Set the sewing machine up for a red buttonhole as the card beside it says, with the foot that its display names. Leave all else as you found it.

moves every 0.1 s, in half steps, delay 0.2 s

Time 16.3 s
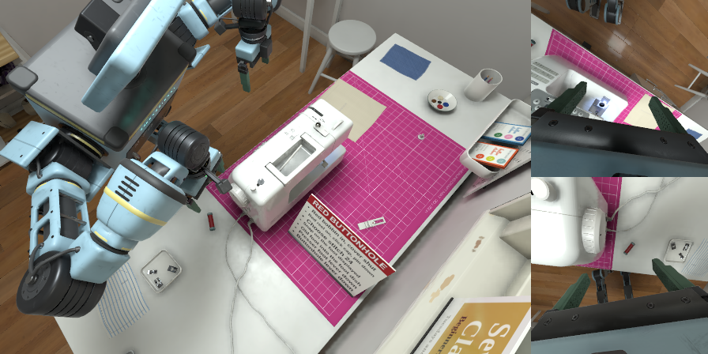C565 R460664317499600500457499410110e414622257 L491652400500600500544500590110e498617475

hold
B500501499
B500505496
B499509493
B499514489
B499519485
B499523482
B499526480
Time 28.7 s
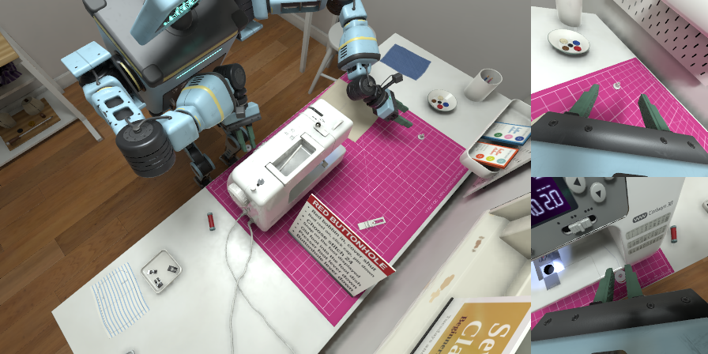C565 R486688363523580445413491451020e435625325 L623704397585547477483483403070e560642477

R627526534482476476500 L549528485515532486500
R622524528480476477500 L530516490510522493500
R596520520483482481500 L514508495505512496500
R564512511489488486500
R532506503
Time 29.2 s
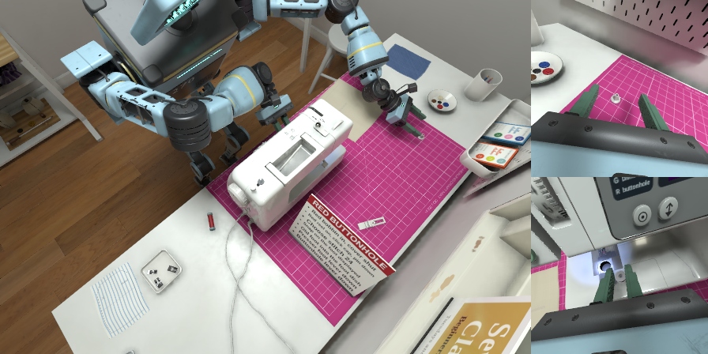C565 R518694374549565441424498435020e454630343 L636711394581542459455500411070e560649476

hold
R500500497499498498500
hold
hold
hold
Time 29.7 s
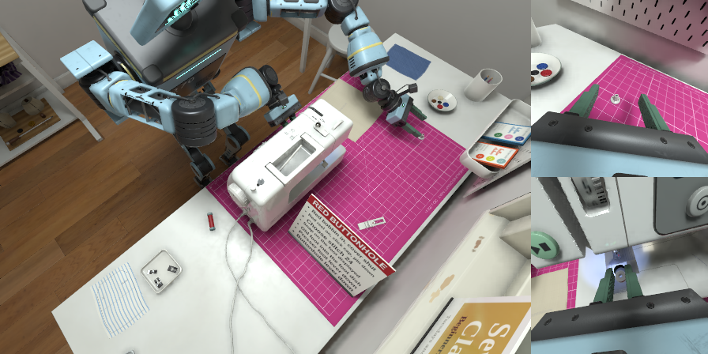C565 R524695376554560441426500432020e457632347 L636711393581542458454500411070e560649476

hold
R508506494
R516514488499498498500
R521520484
R521520484499498498500
R516518488
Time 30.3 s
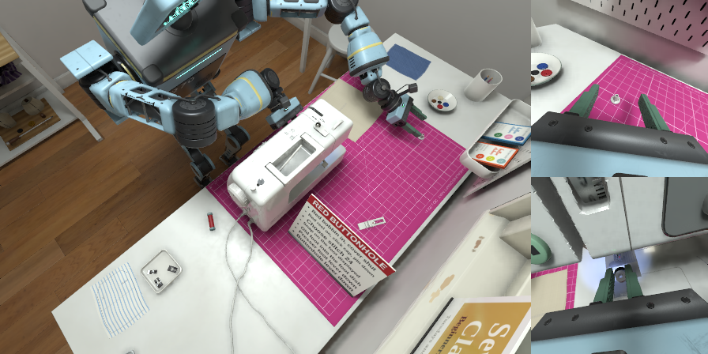C565 R527698374555559441427500432020e457633347 L636711393581542458454500411070e560649476

R507516492
R502512499
R500506500
R500502500
R500500500499500498507
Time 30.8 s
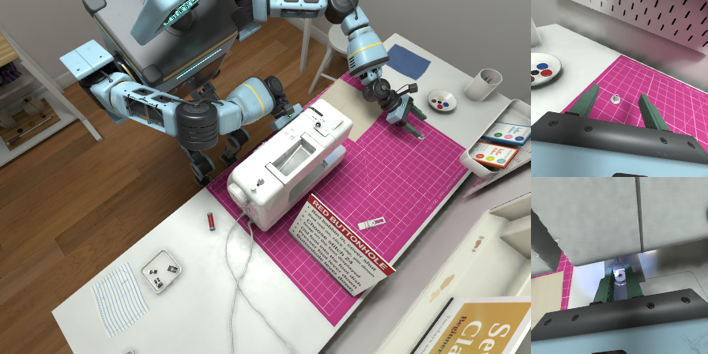C565 R529702372556559441427500431020e457636347 L636711393581542458454500411070e560649476

R500500500
hold
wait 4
R494494505
R487488513501500502497
R481486522e501502502
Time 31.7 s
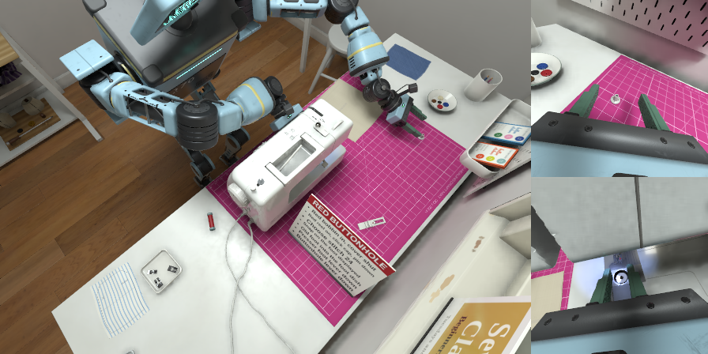C565 R529702372556558441427500431027e457636347 L636711393581542458454500411070e560649476

R475488527500500500497e502504503
R471498532e505510506
R471504532500500500497e506518508
R477506525e504520502
R485504517501500502497e505512506 L502500499
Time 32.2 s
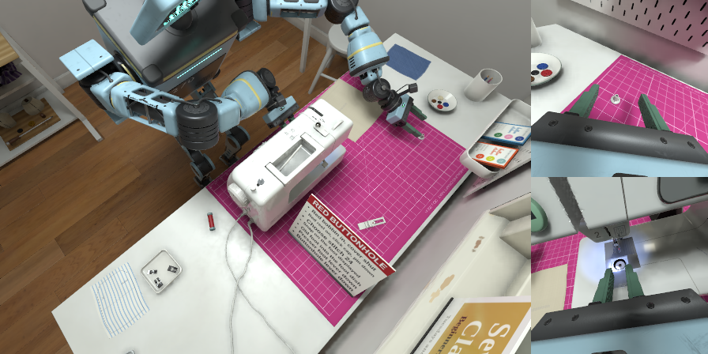C565 R523699378556558441428500431018e457636348 L636711393581542458454500411070e560649476

R493504508
R500498503500500500497
hold
R500500500500500500497
hold
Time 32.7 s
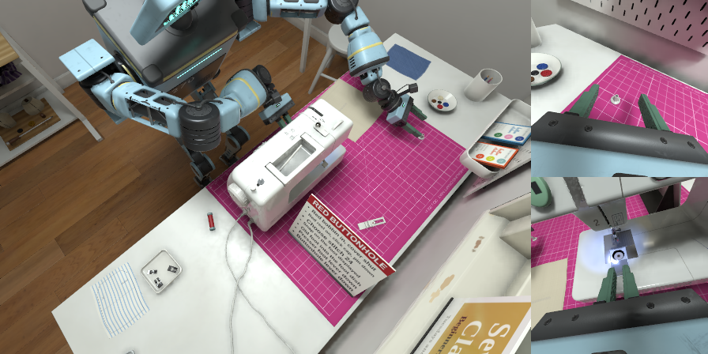C565 R520700381556559442427500431012e458639348 L636711393581542458454500411070e560649476

R500500500500500500497
hold
R500500500500500500497
R500502500
R498508501
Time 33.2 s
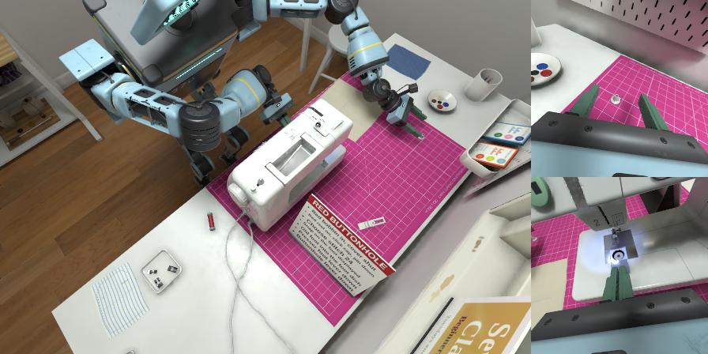C565 R520700381556559442427500431000e458639348 L636711393581542458454500411070e560649476

R498514501498502501500e502524499
R500514500e502526499
R502512499e501512502
R504508495
R505508494
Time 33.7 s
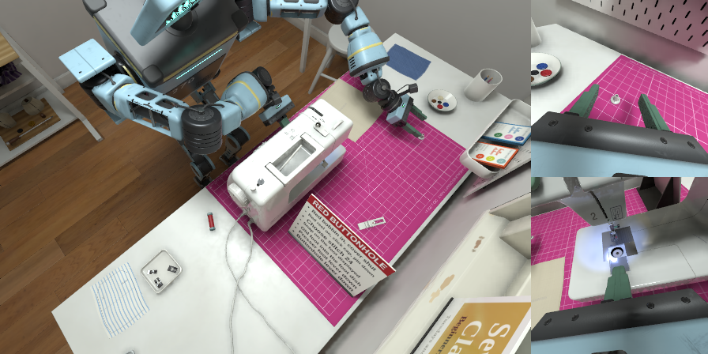C565 R520702381555559441427499432000e459642348 L636711393581542458454500411070e560649476

R507508492
R507508492
R507506490
R509504488
R513504485 L500500500
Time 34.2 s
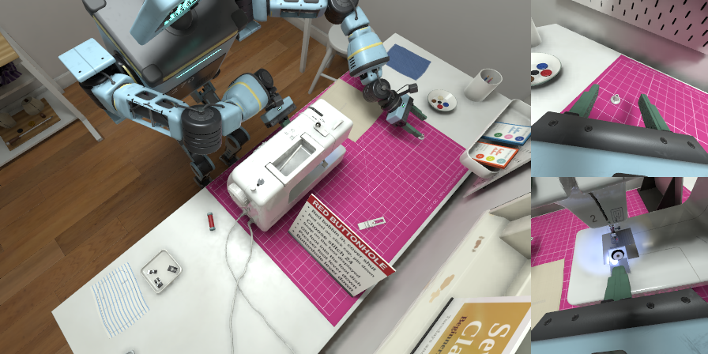C565 R522703380555559441427500432000e458642348 L636711393581542458454500411070e560649476

R517504482
R517502479500500500500
R515502481
R512502483
R507502490
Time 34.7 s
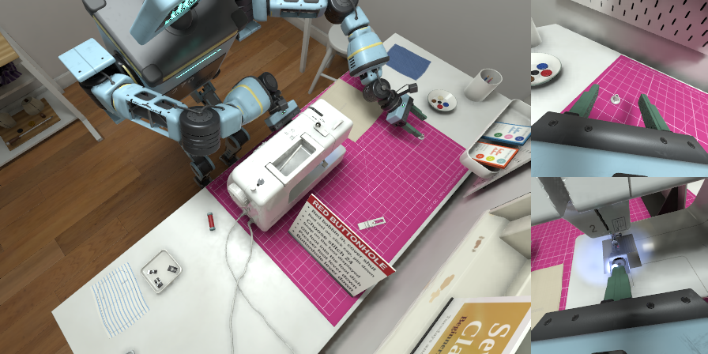C565 R525703376555559441427500432000e458642347 L636711393581542458454500411070e560649476

R506502491
hold
hold
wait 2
R491488504501500502500
R470474510505502504536
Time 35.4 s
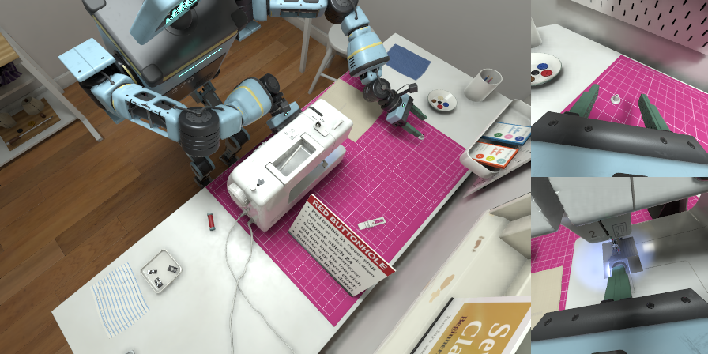C565 R526703375555559441427500432000e457642346 L636711393581542458454500411070e560649476

R431466502519504511500
R395462485531508521500
R379460467535510523500
R382462457536508520500
R384464450535508516500
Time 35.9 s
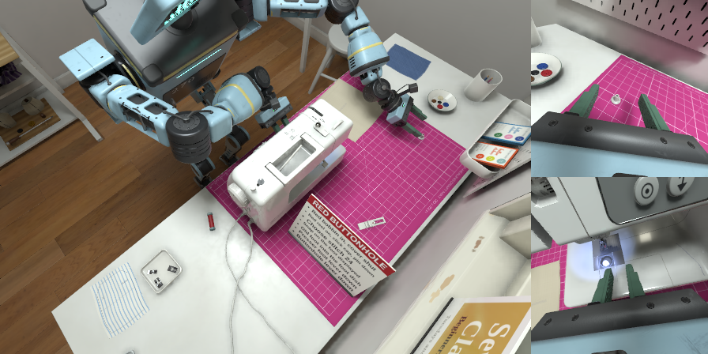C565 R513696374548570448425502434030e451637337 L636711393581542458454500411070e560649476

R383466443535508516500
R385472439534510514500
R386476433534510514500
R390486428532510516500
R393496423531512517500
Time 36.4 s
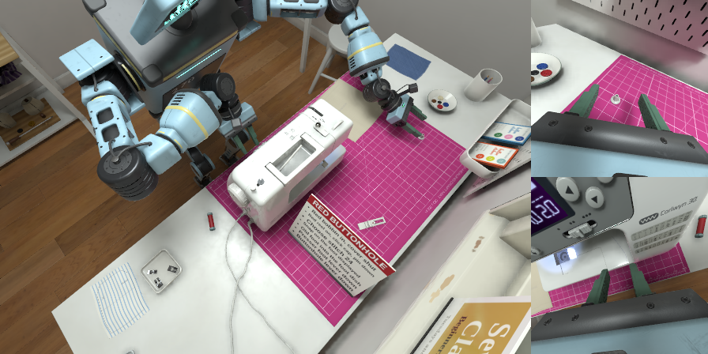C565 R482686360532590471419510442036e419635313 L636711393581542458454500411070e560649476

R400510415528514517500
R409528411525516516500
R428552409519518515500
R448576409513520517500e429530509
R477596417503520518500e478532504
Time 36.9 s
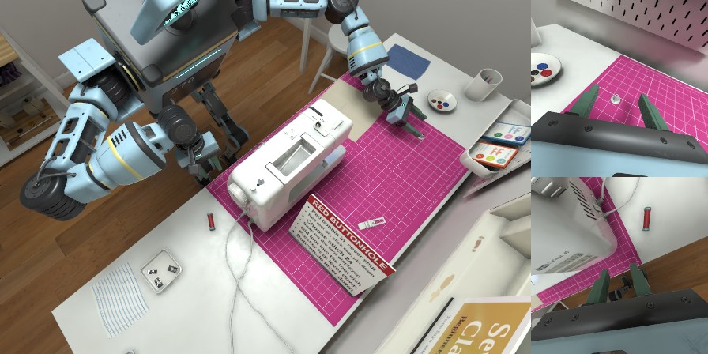C565 R454687339517598493412512455036e378642305 L636711393581542458454500411070e560649476

R498602428497520515500e509534498
R505584451496516511500e520528497
R506556468495510506500e516520498
R503526485e512506499
R502508496e504500499
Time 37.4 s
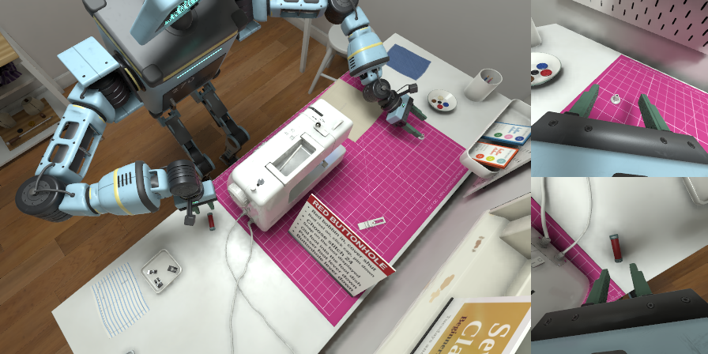C565 R448710319503600497404502471036e371651306 L636712393580542458454500411070e560649476

Re500502500
R503498500
hold
hold
hold
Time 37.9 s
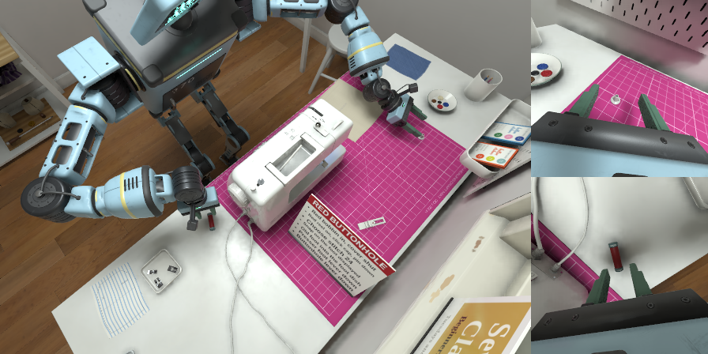C565 R449714317502600495404500473036e372652306 L636711393581542458454500411070e560649476

R504512495500502500497
R507522490500502500497
R507530490500502500500
R507530492500502500500
R504528495
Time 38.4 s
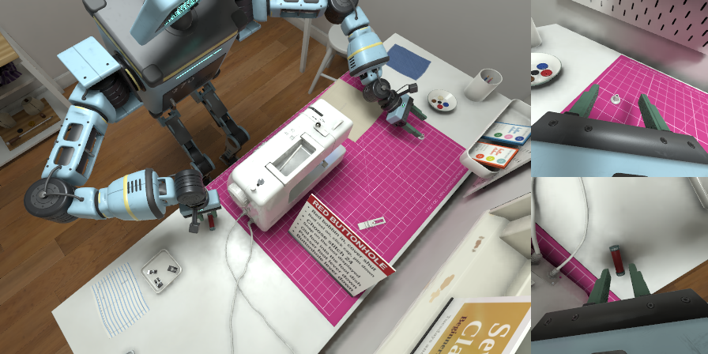C565 R450717315501600495403500474033e373653306 L636711393581542458454500411070e560649476

R500524497
R500518500
R500512500
R500506500
hold
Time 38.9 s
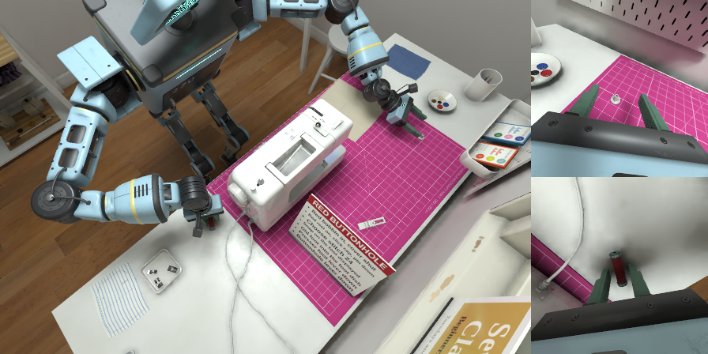C565 R451723315501600495403500475033e374656306 L636711393581542458454500411070e560649476

hold
R500500500500500500495
hold
R500500500500500500495
hold
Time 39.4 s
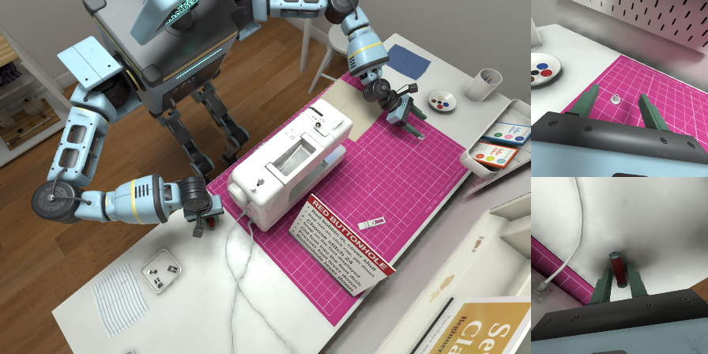C565 R451724315501600495403500475028e374656306 L636711393581542458454500411070e560649476

R500500500500500500495
hold
R500500500500500500495
hold
R500500500500500500495
